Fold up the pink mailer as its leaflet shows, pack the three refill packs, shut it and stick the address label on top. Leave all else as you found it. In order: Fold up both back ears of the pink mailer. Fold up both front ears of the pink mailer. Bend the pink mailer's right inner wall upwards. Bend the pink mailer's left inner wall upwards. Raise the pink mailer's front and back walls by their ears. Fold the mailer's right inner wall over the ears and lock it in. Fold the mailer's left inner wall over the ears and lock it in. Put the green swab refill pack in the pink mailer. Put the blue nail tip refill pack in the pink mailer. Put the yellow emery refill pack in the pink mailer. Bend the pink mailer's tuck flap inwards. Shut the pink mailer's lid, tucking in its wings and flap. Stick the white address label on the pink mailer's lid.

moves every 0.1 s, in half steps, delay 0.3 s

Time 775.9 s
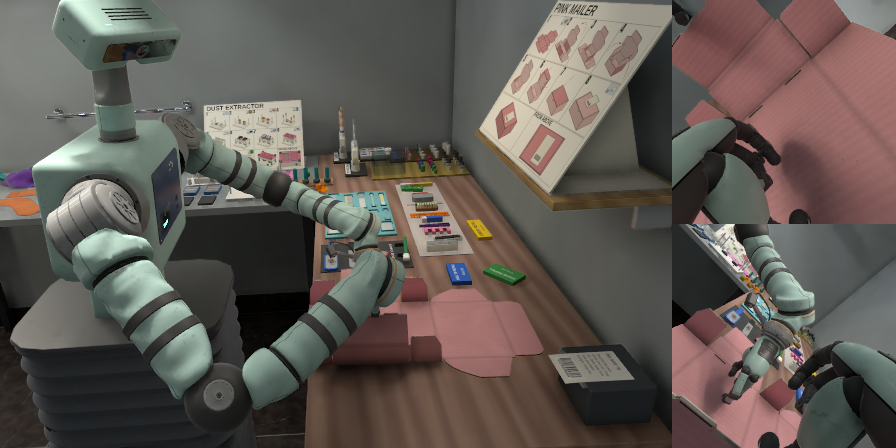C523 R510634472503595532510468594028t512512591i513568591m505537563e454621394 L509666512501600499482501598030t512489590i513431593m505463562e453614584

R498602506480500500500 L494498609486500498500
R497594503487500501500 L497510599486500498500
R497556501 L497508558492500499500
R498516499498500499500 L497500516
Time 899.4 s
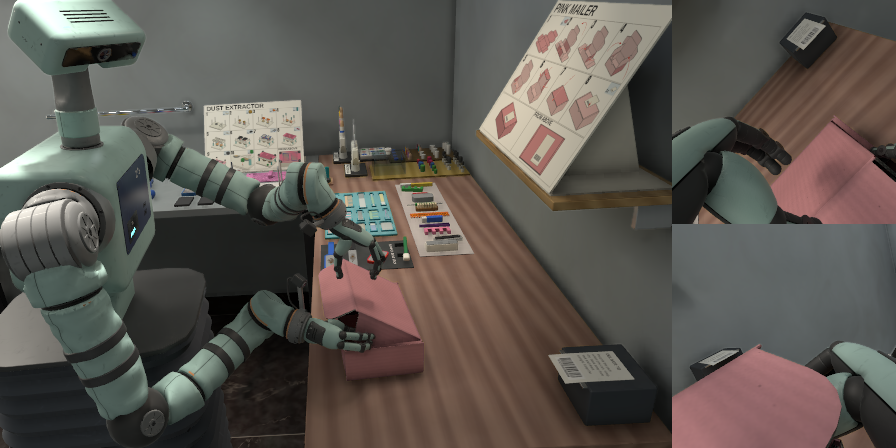C523 R506649462588536530537488408000t512532604i517544606m504543604e414646413 L502623478492600500401492492051t512492604i517429605m503429605e453609538

L493520501500498500500e500502515
L486542503501496498500e498502525
L482548501e497502527
Rt501513495i500487494 L484544502499498497500e499500523
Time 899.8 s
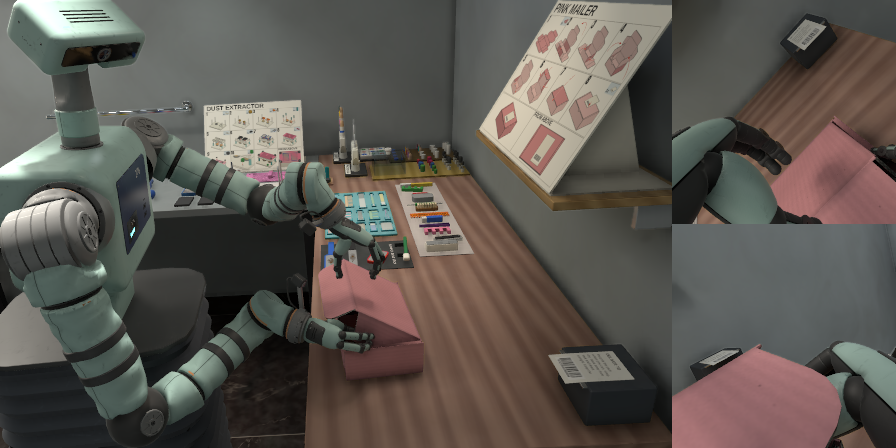C523 R506649462588536530537488408000t512532604i517544606m503543605e414646413 L502624479492600499401492492051t512492604i517429605m503429605e453609538

Rt500504499i500496499 L489526500e500500515
Rt499500500i499500500m500501500 L496506500
Rt498499500i496501500m500502500
Rt499499500i499502500m500503500
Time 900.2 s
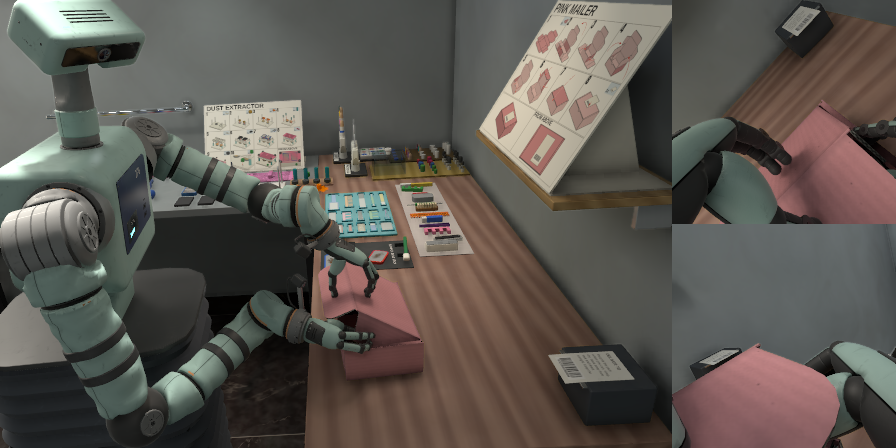C523 R506649462588536530537488408000t514531604i521543606m503543605e414646413 L499635479494600499401494489051t512492604i517429605m503429605e452609544

Rt499498499i499503499m500503500 Lt500501500
Rt499495499i499508499m500507500
Rt499492500i499509500m500508501
Ri500507500m500507501
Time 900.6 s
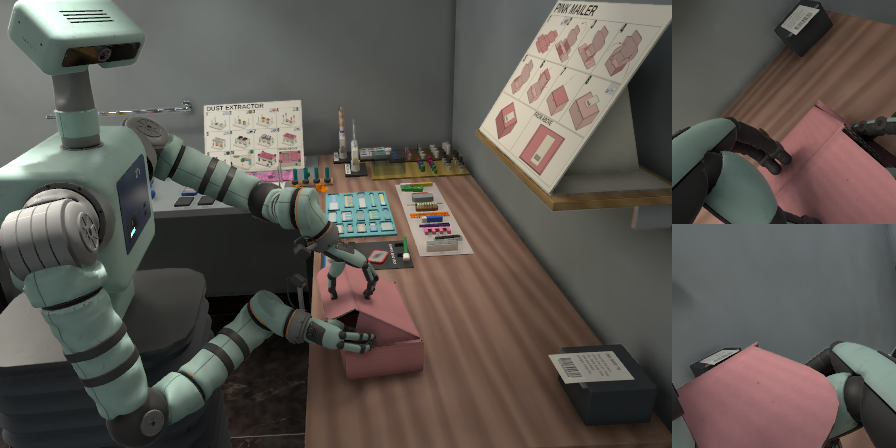C523 R506649462588536530537488408004t513529605i518546606m503545604e414646413 L499635479494600499401494489051t512493604i517429605m503429605e452609544

Rt500494500
R495496502
R477498499m501501500
R456498496t501499500 Lt501500501
